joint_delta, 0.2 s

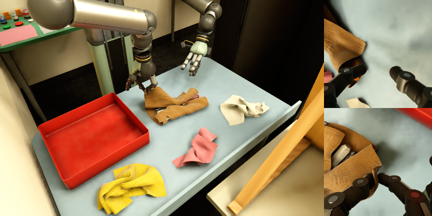R joints 68 21 -111 108 -68 -28 -35, 343 -67 105, 0 0 -100, -86 -51 0, 0, tips 0 -11 146, 23 77 145, 0 5 148, -23 78 145. L joints -22 22 9 105 -70 -31 6, 343 203 70, 25 -53 -81, -35 73 -59, 32, tips 0 26 145, 23 -101 131, 0 -24 147, -23 -103 129. Torso joints 915. Base. Camera 974 -440 714, -58 41 -70, 60 80 -2

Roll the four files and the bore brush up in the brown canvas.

R477494477502522471504500t500517492i500501500m500474485r500500500 L490502506505500506498501t500500500i500497497m500501500r500500500 B500500500
